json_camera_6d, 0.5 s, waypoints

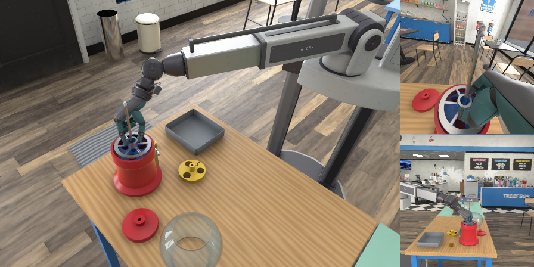R -215 20 915, 15 94 29, -92 24 -31, 9, tips 15 27 122, 15 70 123, 7 33 70, -8 29 64, -17 31 57. Base. Camera 835, 3 -73 -68
{"arm": {"position": [-0.215, 0.020, 0.915], "rotation": [0.361, 0.218, -0.907, -0.920, 0.244, -0.307], "gripper": 0.009, "thumb": [0.015, 0.027, 0.122], "index": [0.015, 0.070, 0.123], "middle": [0.007, 0.033, 0.070], "ring": [-0.008, 0.029, 0.064], "little": [-0.017, 0.031, 0.057]}, "base": [0.000, 0.000, 0.000]}

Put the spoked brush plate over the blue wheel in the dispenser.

{"arm": {"position": [-0.215, 0.028, 0.922], "rotation": [0.361, 0.219, -0.907, -0.920, 0.244, -0.307], "gripper": 0.000, "thumb": [0.016, 0.036, 0.120], "index": [0.016, 0.061, 0.122], "middle": [0.007, 0.032, 0.071], "ring": [-0.008, 0.029, 0.063], "little": [-0.017, 0.031, 0.057]}, "base": [0.000, 0.000, 0.000]}
